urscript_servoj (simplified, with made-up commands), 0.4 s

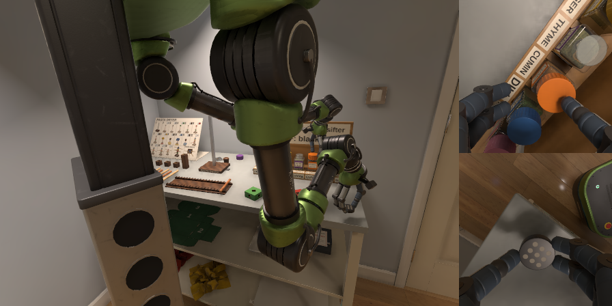R joints -9 7 113 -18 -84 -156, 541 -183 50, 0 0 -100, -95 32 0, 33, tips 0 -25 145, 12 26 147, -12 25 147. L joints -18 56 47 -40 -93 -106, 757 72 139, 0 1 -100, 48 88 1, 55, tips 0 37 147, 12 -35 147, -12 -35 147. Torso joints 583. Base. Camera -159 -452 478, 57 76 -31, 79 -61 -6
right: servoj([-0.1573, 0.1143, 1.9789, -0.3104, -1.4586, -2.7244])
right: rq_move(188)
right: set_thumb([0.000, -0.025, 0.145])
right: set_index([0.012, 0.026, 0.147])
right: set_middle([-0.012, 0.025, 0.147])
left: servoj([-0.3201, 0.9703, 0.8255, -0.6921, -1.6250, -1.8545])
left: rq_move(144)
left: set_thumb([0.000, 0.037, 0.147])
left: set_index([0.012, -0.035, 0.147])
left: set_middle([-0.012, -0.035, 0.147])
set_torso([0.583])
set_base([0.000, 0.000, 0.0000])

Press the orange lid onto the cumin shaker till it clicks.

right: servoj([-0.1575, 0.1115, 1.9814, -0.3105, -1.4579, -2.7243])
right: rq_move(219)
right: set_thumb([0.000, -0.019, 0.144])
right: set_index([0.012, 0.021, 0.146])
right: set_middle([-0.012, 0.021, 0.146])
left: servoj([-0.2783, 0.9842, 0.7496, -0.6725, -1.5516, -1.8465])
left: rq_move(149)
left: set_thumb([0.000, 0.033, 0.146])
left: set_index([0.012, -0.033, 0.147])
left: set_middle([-0.012, -0.032, 0.147])
set_base([0.000, 0.000, 0.0006])
